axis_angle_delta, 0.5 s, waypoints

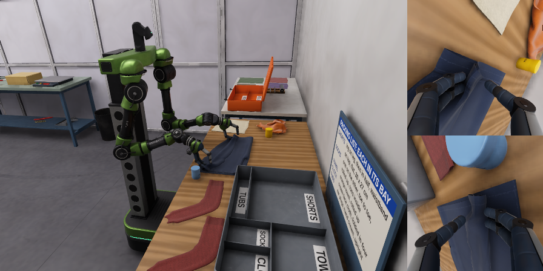R 454 -206 42, 55 -17 -82, -78 24 -57, 33, tips 0 -26 146, 12 24 146, -12 25 146. L 570 187 45, 54 20 -82, 77 28 57, 33, tips 0 26 145, 12 -25 146, -12 -25 146. Base. Camera 769 -1507 849, -22 88 -42, 97 22 -5

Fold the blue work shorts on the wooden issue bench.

right position: 5.5 4.8 1.9; rotation: 0.28 0.96 0.06 32.3; gripper: 6.9; thumb: 0.0 -1.8 0.0; index: 0.0 1.9 0.0; middle: 0.0 1.8 0.0
left position: 1.6 -5.7 1.8; rotation: -0.32 0.94 -0.09 32.3; gripper: 7.0; thumb: 0.0 1.8 0.0; index: 0.0 -1.8 0.0; middle: 0.0 -1.8 0.0
